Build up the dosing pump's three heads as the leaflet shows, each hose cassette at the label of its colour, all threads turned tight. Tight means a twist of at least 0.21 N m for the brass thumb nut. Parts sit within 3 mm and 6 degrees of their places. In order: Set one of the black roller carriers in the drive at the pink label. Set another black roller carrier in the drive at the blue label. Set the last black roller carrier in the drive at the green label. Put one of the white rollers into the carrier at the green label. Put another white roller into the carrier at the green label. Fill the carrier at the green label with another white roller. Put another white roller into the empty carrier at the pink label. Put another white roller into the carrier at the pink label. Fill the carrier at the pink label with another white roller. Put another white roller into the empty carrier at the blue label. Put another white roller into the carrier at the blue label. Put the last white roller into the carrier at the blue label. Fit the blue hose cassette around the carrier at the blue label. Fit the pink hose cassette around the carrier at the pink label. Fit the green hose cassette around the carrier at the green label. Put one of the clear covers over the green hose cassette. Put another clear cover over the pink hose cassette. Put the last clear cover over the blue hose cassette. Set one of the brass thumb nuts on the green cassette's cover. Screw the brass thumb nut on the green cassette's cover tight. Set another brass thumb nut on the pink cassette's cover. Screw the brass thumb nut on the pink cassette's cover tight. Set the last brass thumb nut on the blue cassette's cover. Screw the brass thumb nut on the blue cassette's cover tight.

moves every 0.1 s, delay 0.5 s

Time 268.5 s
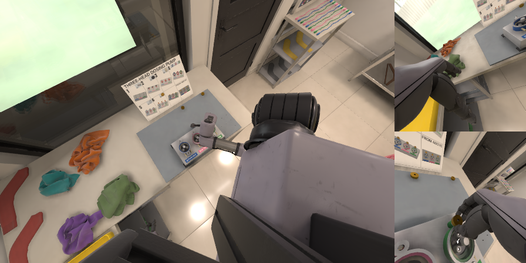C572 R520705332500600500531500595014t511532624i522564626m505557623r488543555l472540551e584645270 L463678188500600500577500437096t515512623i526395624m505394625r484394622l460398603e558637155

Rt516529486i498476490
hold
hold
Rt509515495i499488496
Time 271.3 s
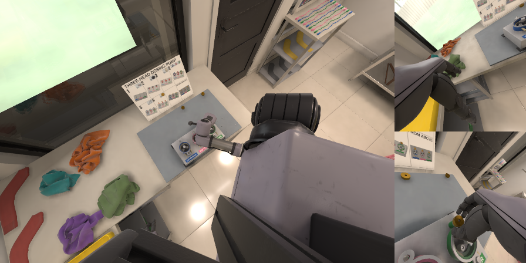C572 R519705332501600499531500595033t515523624i523572625m505571625r489540566l473538559e582646270 L463678188500600500578500437096t515512623i526395624m505394625r484394622l460398603e559637155

Ri500496500m500496500
Ri500496500m500496500
Rt500503500i500496500m500496500
Ri500496500m500496500
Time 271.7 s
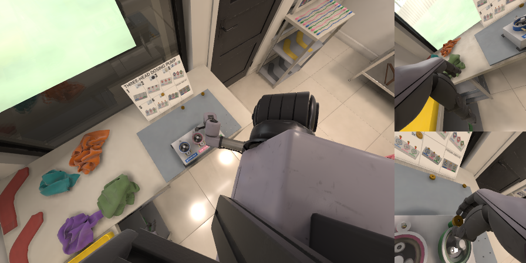C572 R519705333500600500497500600030t515525624i523570625m505570625r489540566l473537559e592641271 L463678188500600500578500437096t515512623i526395624m505394625r484394622l460398603e558637155

Rt500498500i500495500m500495500
Rt499500500i500499500m500499500
Rt501513497i500495498m500495498r500500499l500500499
Rt502525493i499489496m500490495r500500497l500500497
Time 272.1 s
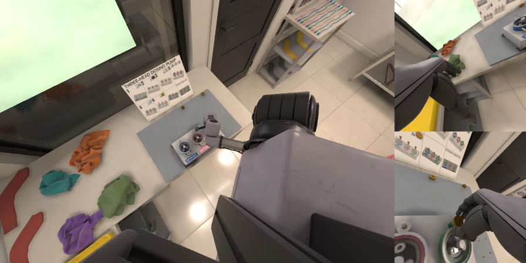C572 R519705332500600500497500600026t515526624i522567625m505566625r489540566l473538559e592641271 L463678188500600500578500437096t515512623i526395624m505394625r484394622l460398603e559637155

Rt504531488i499484494m500486493
Rm500486493r500500497l500500497
R500500500t504527490i499484495m500486494r500500497
Rt505529488i499483494m500485493r500500497l500500498
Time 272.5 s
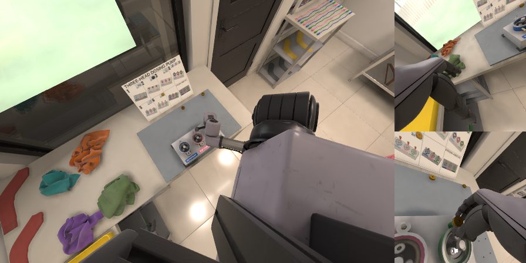C572 R519705333500600500497500600023t515525624i522564626m505563626r489540566l473538559e592641271 L463678188500600500578500437096t515512623i526395624m505394625r484394622l460398603e559637155

Rr500500497l500500498
Rr500501497l500501498
Rr500501497l500501498
R500500500500510500500
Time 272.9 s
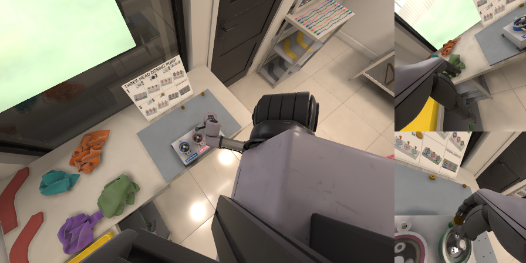C572 R519705332500600500497500600019t514530624i522564625m505562625r489540562l473538556e592641271 L463678188500600500578500437096t515512623i526395624m505394625r484394622l460398603e559637155

R500500500500527500500
R500500500500531500500r500501499l500501499
R500500499500519499500
R502500499t508530489i499485495m500483493r500502499l500501499
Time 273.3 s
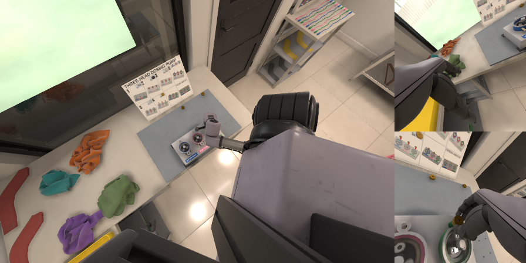C572 R519705332500600500497500600018t514530624i522564625m505562625r488541558l473538553e592641271 L463678188500600500578500437096t515512623i526395624m505394625r484394622l460398603e559637155

R503500499500501499500
hold
hold
R503501499500514500500t508530488m500482492
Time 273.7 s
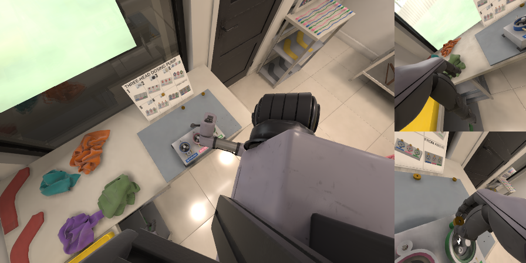C572 R518705333499600500527500596018t512530623i522562625m505564625r488542556l472539552e585645270 L463678188500600500578500437096t515512623i526395624m505394625r484394622l460398603e559637155

R503501499500525500500
R503500498500520499500
hold
hold
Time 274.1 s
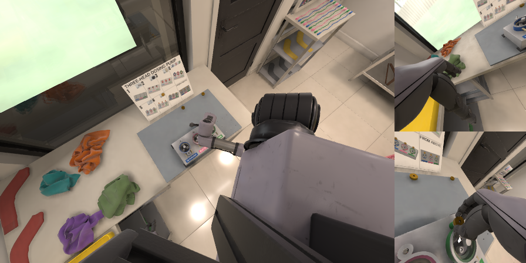C572 R518705333500600500529500596018t513530624i522562625m505564625r488543556l472540551e583645270 L463678188500600500578500437096t515512623i526395624m505394625r484394622l460398603e559637155

R504501498499515499500t510530488i499488495m500481491
R504501498499526500500
R503501498499521499500
R504501497499509499500
